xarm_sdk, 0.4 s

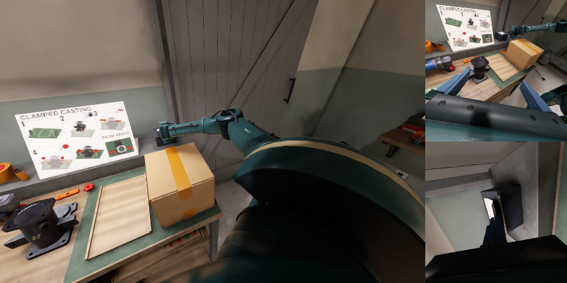R 711 -460 181, 76 -42 -50, -45 23 -86, 0. L 525 324 353, 30 -86 -42, -95 -32 -2, 110. Base. Head -53 35. Camera 82 -70 608, 49 -65 -58, -80 -60 0
right.set_servo_cartesian([710.8, -460.4, 181.0, -120.2, -0.7, -118.5])
right.set_gripper_position(0)
left.set_servo_cartesian([525.1, 323.8, 353.0, -177.9, -65.0, -73.0])
left.set_gripper_position(850)
base.move(0.0, 0.0, 0.0)
head.move(-53.3, 35.4)

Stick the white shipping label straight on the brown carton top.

right.set_servo_cartesian([710.7, -459.3, 183.7, -120.2, -0.8, -118.5])
left.set_servo_cartesian([526.4, 321.4, 352.8, -178.1, -64.8, -72.3])
base.move(0.0, -0.1, 0.0)
head.move(-53.2, 35.4)
